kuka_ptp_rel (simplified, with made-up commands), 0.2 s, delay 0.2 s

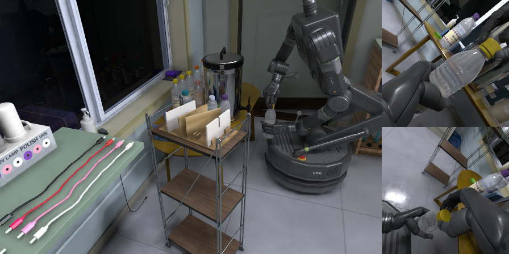R joints 37 19 -80 128 4 -79 31, 264 72 548, 0 0 -100, 56 83 0, 22, tips 15 29 124, 24 64 125, 5 67 125, -10 43 55, -22 42 51. L joints -10 2 -31 62 27 62 63, 293 47 420, 75 -66 0, -66 -75 -1, 31, tips 16 -22 125, 24 -77 127, 3 -59 120, -14 -63 120, -28 -93 108. Torso joints 97. Base. Camera 519 1562 1278, 14 -85 -51, -99 -12 -6

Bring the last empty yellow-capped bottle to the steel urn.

R: PTP_REL {A1 4.54, A2 1.50, A3 -0.83, A4 -0.96, A5 9.19, A6 4.60, A7 -7.96}
R: GRIP(6.5)
R: SET_index({index_x 0.1, index_y -1.2, index_z -0.6})
L: PTP_REL {A1 1.57, A2 4.71, A3 -3.33, A4 1.71, A5 -2.18, A6 -3.15, A7 3.56}
L: GRIP(15.4)
